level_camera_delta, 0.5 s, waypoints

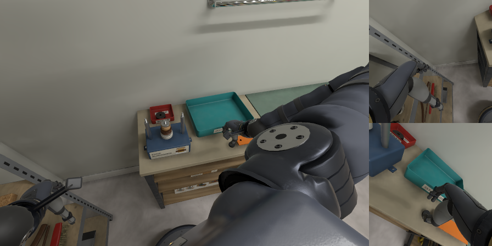R 210 618 423, 0 100 0, -26 0 97, 41, tips 15 19 124, 24 75 125, 6 75 125, -10 40 67, -22 39 60. L -341 485 112, 0 100 0, 68 0 -73, 96, tips 15 12 123, 21 -106 124, 4 -106 125, -13 -107 122, -28 -104 102. Base. Head -43 50. Camera 686, 0 77 64, 100 0 0

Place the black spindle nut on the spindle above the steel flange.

R527534500500501500501t500500500i500500500m500500500r500500499l500500500 B500500500
